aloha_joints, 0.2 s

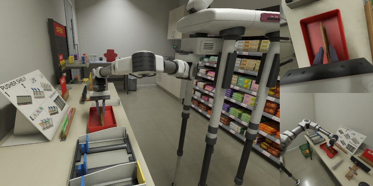R joints -41 101 104 104 -89 -95 24, 724 7 33, -4 38 -92, 100 9 -1, 19. Torso joints 666. Base. Camera 655 819 404, -17 -94 -30, -98 17 3
[-0.714, 1.766, 1.812, 1.810, -1.555, -1.659, 0.416, 0.18, 0.666, 0.000, 0.000, 0.000]

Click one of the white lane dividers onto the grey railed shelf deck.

[-0.716, 1.817, 1.753, 1.839, -1.585, -1.687, 0.492, 0.36, 0.665, 0.000, 0.000, 0.000]
